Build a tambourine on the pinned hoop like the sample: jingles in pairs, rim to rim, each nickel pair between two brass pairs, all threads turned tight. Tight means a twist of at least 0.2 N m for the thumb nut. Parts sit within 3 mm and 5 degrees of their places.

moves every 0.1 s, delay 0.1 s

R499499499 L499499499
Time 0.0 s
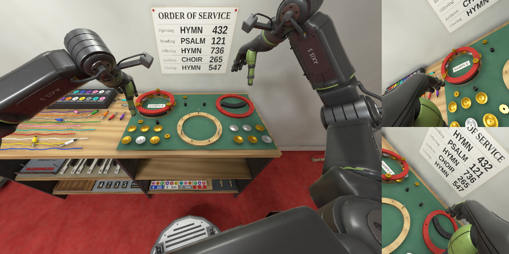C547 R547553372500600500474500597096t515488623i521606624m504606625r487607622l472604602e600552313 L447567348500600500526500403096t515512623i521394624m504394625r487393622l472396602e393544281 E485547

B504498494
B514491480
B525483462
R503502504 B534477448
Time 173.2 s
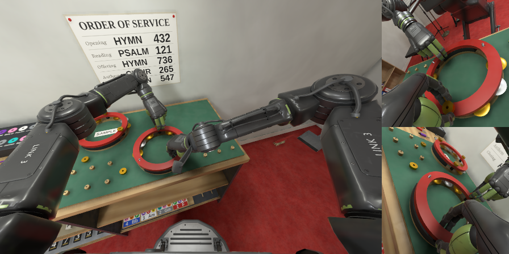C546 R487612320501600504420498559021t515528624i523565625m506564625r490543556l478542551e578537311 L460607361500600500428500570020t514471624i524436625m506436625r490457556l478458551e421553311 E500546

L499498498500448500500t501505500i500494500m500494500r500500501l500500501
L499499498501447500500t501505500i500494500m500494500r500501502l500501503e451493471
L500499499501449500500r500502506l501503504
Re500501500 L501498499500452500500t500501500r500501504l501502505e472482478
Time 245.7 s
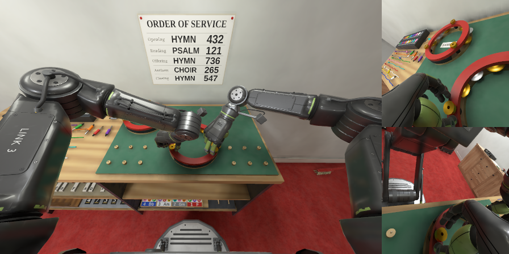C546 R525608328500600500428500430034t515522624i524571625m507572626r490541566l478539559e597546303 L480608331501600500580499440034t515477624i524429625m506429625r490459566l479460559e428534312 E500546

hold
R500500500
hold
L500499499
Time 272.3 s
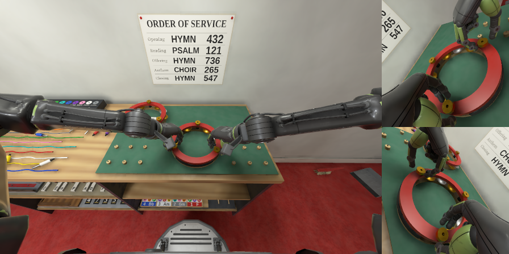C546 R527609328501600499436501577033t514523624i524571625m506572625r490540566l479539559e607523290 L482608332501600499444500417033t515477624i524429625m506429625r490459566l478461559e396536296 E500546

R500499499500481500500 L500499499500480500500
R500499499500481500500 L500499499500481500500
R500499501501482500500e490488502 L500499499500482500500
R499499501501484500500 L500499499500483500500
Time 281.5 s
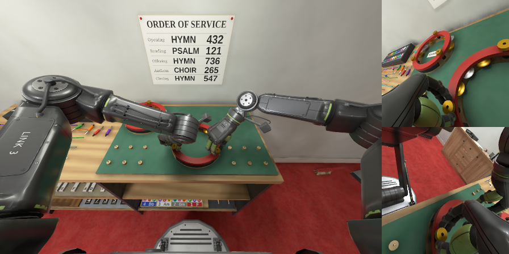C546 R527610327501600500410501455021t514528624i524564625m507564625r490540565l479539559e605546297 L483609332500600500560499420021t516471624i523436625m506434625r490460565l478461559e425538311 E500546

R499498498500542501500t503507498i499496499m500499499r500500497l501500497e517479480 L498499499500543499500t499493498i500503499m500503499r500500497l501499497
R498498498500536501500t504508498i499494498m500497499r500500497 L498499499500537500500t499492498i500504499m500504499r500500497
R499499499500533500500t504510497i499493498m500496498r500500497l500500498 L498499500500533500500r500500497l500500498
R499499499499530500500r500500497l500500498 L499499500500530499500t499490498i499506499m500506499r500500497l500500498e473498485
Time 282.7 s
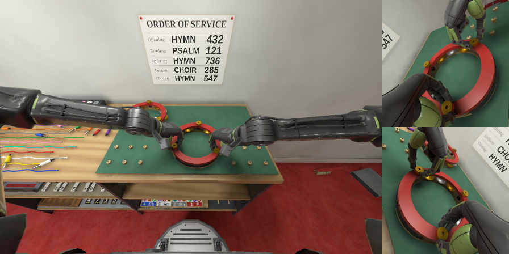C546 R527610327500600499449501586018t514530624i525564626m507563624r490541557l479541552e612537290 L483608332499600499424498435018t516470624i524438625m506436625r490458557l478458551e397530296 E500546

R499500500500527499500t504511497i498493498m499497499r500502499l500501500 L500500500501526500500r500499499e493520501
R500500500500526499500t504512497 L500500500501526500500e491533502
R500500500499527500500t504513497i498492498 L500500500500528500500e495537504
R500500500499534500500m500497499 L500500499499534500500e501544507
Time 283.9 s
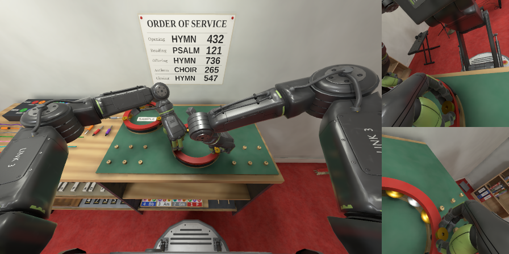C546 R528609327499600501593500538018t514529624i524563626m506562624r490543556l478542551e574532311 L482608333501600500446500584018t516470624i524438625m506436624r490457556l478458551e415554309 E500546

Rt506514496
R501501500t506513496i499493498 Lt499488497
R501500500498499500500t503506499i500497499m500499500 L501498498500499501500t499494498i499502499m500502499
R501498500498496500500t499500500i500501500m500501500 L501497498500497502500t500501500i500499500m500499500
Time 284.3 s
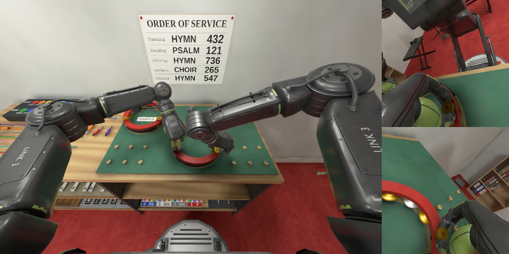C546 R527609327500600501594500534018t514529624i524563626m506562624r490543556l478542551e572532312 L482608333500600500450500587018t516470624i524438625m506436624r490457556l478458551e416554309 E500546

R501498500499483500500t499498500i500502500m500503500 L501497498500483502500t500502500i500497500m500498500
R501499500499464500500t500496500i500504500m500504500 L501498498501464501500t500504500i500496500m500496500
R500499498500453500500t501494500i500507500m500507501r500498502l500499502e527489489 L500499498501453500500t500505500i500492500m500494500r500501502l500501502e462496480
R500498497500449500500t501494500m500505501r500499504l500499503 L500499498500450500500m500496500r500501504l501503503
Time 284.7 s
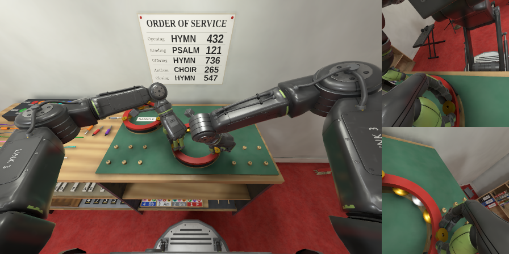C546 R527609327500600499581501559024t514526624i524566626m506565624r490543556l478542551e576531310 L482608333499600500428499569024t516473624i524435625m507433625r490457556l478458551e409554306 E500546

R500498498501451500500t501498500r500497504l501498505e537494483 L500498498500451500500r500503505l501502505
R501499499501455501500m500501500r500499505l501499503 L501499499500455500500r500501506l500501503e474484481
R501499499500459501500r500500504 L501499500501459500500l500500502e483478486
R501499500500464500500m500501500r500500504l500500502 L501499499500463500500r500499503l500500502
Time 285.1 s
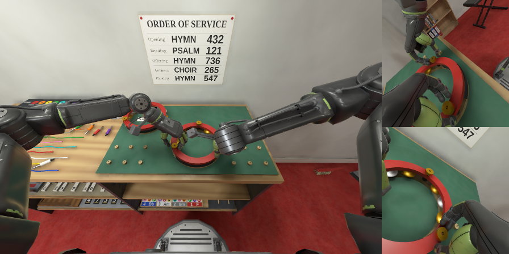C546 R527609327501600499519501598034t515522624i524572626m506570625r490540561l478540556e592528303 L482608333499600499400499503033t516477624i524429625m507429625r490460562l479461556e395549298 E500546

R500498500501468500500r500500502e526500481 L501498499500467500500r500500502
R500499499501469501500r500500502 L500499499500469500500r500500502l500500502e502479498
R500498499501469501500r500500502l500500501 L500499499500469500500
R501498499500469500500 L501499499500468500500m500499500l501500502
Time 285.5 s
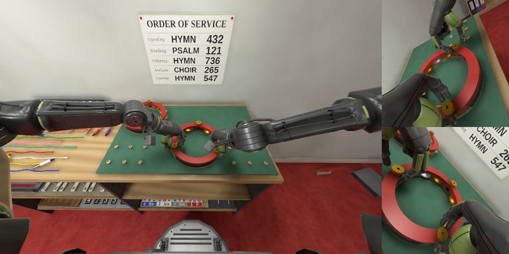C546 R527609327501600499468501595034t515522624i524572626m506571625r490540565l478540558e604527294 L482608333499600499412499453033t516477624i524429625m507429625r490460565l478461558e393540295 E500546

R500499499500469500500l501500501e506488489 L501499499500468500500
R499499500501474501500 L500499500501472500500
R499499500501480501500 L500499500501479500500t499500500
R499499499500484500500l500499501e490482499 L500499500501483500500
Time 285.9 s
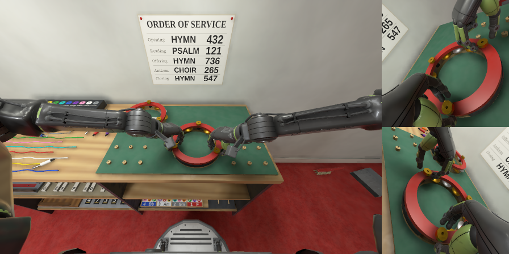C546 R527609327501600500430501571034t515522624i524572626m506571625r490540566l479540559e608524289 L483608332500600499442499419034t516477624i524429625m507429625r490459566l479461560e395540297 E500546

R500499498500485500500e483474501 L500498499500485500500
R500499499501485500500e483477502 L500499499500485500500
R500498501501485500500e494494502 L500499499500485500500
R500499501501484499500 L500499499500484500500
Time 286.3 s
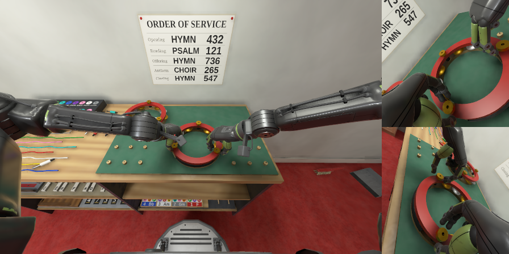C546 R527609327501600500415501552034t515522624i524572626m506571625r490540566l479539559e602515289 L483608333501600499463500407034t515477624i524429625m507429625r490459566l479461560e399541299 E500546

R500499500501479499500e526545500 L501499499500479500500
R501499499500474500500e526556501 L501500499500474501500
R502499499500472500500e514549504 L501499499500472501500
R501499499501466500500e503545510 L500498499500467500500e530499514
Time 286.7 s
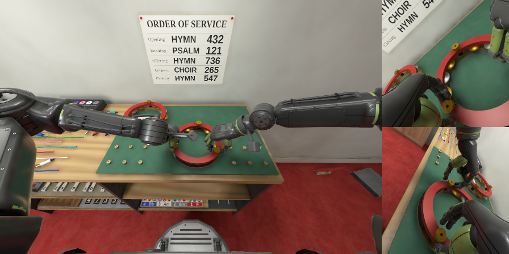C546 R527609328501600500403501524034t515522624i524572626m506571625r490540566l479539559e610530289 L483608333501600499494499400034t515477624i524429625m507429625r490459566l479461560e405541304 E500546

R500500499501457500500 L499499499500458500500
R499500499501451500500 L499499499500452501500e543501516
R499499499501449500500 L500499498500450501500e547485512
R499499499501449500500 L500499498500449501500e546475507
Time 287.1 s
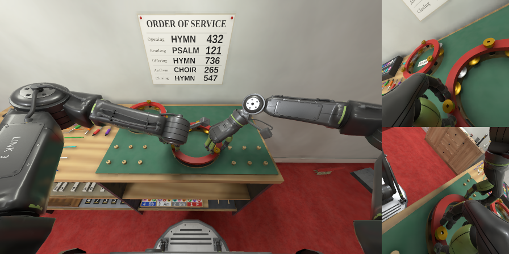C546 R527609327500600501407501462034t515522624i524572626m506571625r490540566l479539559e607544296 L483608332501600499553499415034t515477624i524429625m507428625r490459566l479461560e421541311 E500546

R499499499501449499500 L500498499501449501500e538482504
R499500499501460499500 L500498499501461500500e526492502
R499499499500481499500 L499498499500481500500
L499499499
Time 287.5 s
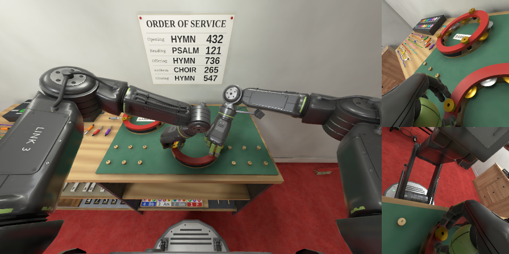C546 R527609327499600501455500411034t515522624i524572626m506571625r490540566l479539559e592546306 L483608332501600501595500470034t515477624i524429625m507428625r490459566l479461560e437534313 E500546

hold
hold
hold
Rt500505500i500493500m500495500 L500501501t500496500i500504500m500504500
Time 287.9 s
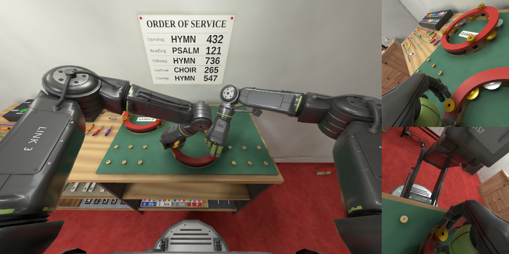C546 R527609327499600501458500409034t515522624i524572626m506571625r490540566l479539559e591546306 L483608332501600500597500474034t515477624i524429625m507428625r490459566l479461560e438534313 E500546

R499500500 L500501503
Rt500505500i500493499m500495500 Lt500496500i500504500
R499500499t500504500i500498499m500495500 L499500500t500497500i500504500m500504500
R500500499t500504500m501495500 Lt500497500i500504500
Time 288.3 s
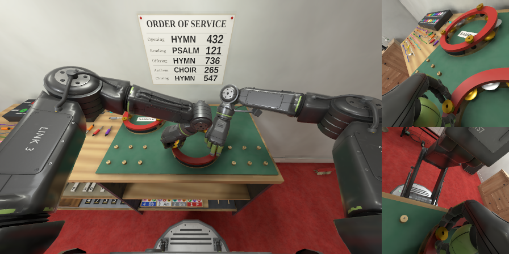C546 R527609327500600501458500409024t515527624i524566626m506566625r490540566l479539559e591546306 L483608333501600500597499474027t515474624i524433625m507432625r490459566l479461560e438535313 E500546

R500500499t500504500m501500500 L500500499t500497500i500504500m500499500
Rt500505499i499497500m500497499 Lt500497500i500499500
Rt502516495i498491498m499491497r500500497l500500498 L500500499t500497500
R500500499t503526490i498486496m499486494l501500497 L500500499i499503499m500502500
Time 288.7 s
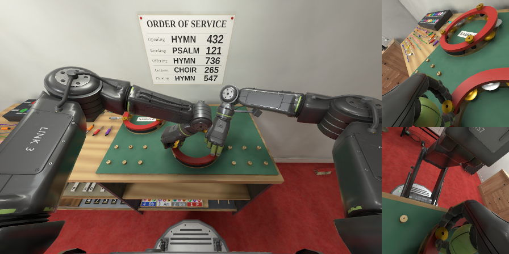C546 R527609327500600501458501409021t515530625i524566625m507565625r490540566l479539559e591547306 L483609333501600500597499474022t515471624i524435626m507432625r490459566l479461560e438535313 E500546

R500501499500503499500t504529488i498484494m499485493r500500497 L499500499500504501500t501491497i499509498m500506498r500500498l500500498
R500500499500521499500t504529488i498483494m500484493r500500497l501501497 L499500499500522500500t501488496i499510498m499507498r500500497l500500497e493490497
R501500499500541500500r500500497 L499500499500542499500t501485495i499509498m499507498
R501500499500550501500r500500497l500500498 L499499499500551500500t502482494i498509497m500507498r500500497l501500497
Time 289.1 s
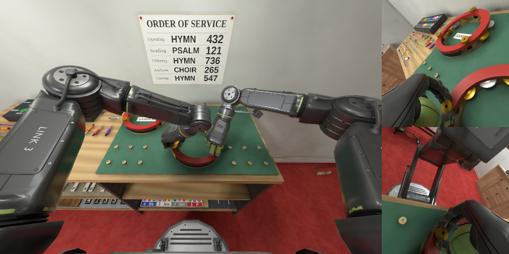C546 R527610327501600501446501416017t515532624i524564625m506563625r490540562l479539556e594546305 L483609333500600500592500460019t515469624i524437625m506434624r490459564l479461558e437533312 E500546

R501500499499551501500r500500497l500500498e535493473 L499499499500552500500t502479492i498510496m500508497r500500497e466488490
R501500499499550500500 L499500500500551500500t502476491i498512496m500509496l501499498
R500499499500549500500t506529488m498484493r500501497l500501498 L498499500500549499500t502473489i498514496m499511496r499500497l500500498
R500499499500542501500e515479481 L498499501500542499500l500500498e461497485
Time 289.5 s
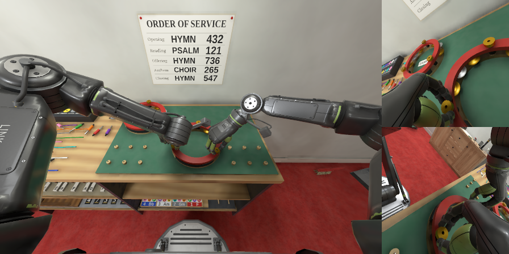C546 R527610328501600500403501475017t514532624i525564625m507563625r490540559l479540553e608544294 L483609333500600500537500407017t515469624i524438625m506435624r491460561l479460555e422528309 E500546

R500499499500534501500 L498500501501534500500i498513495r500499497l500500498
R500499499500529500500r499501499l500501499 L498500501500530500500l500499498
R499499498499528500500 L498500501500529499500e476499486
R499500497499527500500e501495497 L498499501500528499500r499499499l500499499
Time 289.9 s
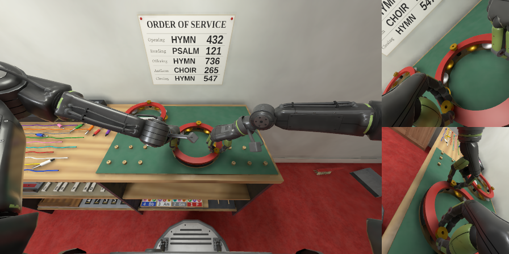C546 R528610328501600500405501530016t515532624i525564625m506563625r490541557l478541552e613535288 L483609333500600500481500402017t515468624i524438625m505436624r490459558l479460552e408528303 E500546

R499500497499527501500r500502499e506513497 L498499502500527500500
R499500498500527501500e506523499 L499500502499527500500
R500499499500520500500e503520501 L499500501499524499500r500499499l500499499
R500499499500509500500 L499500501500520499500
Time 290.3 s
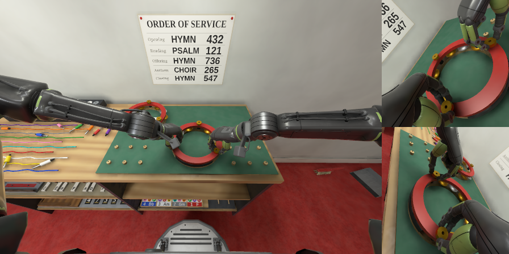C546 R527610327500600500425500566016t515532624i525564625m506562625r490543556l478542551e614538287 L483609333499600499441499419017t515468624i524438625m505436624r490458557l478459551e402525297 E500546

L500500501500518500500e507484498
L500500501500517500500e515477499
L500500501500517500500e513482500
L500500502500517500500e500501501
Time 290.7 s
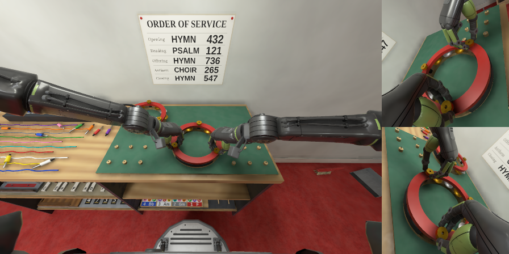C546 R528610327500600500430500572017t515532624i525564625m506562625r490543556l478542551e615540287 L483609333500600500420500440017t515469624i524438625m505436624r490457556l478458551e404518296 E500546

L500500502500519500500t501473489m501510496
L500500500499523500500e474546502
L500500500499525500500e477553503
L499500500499525499500e486547503
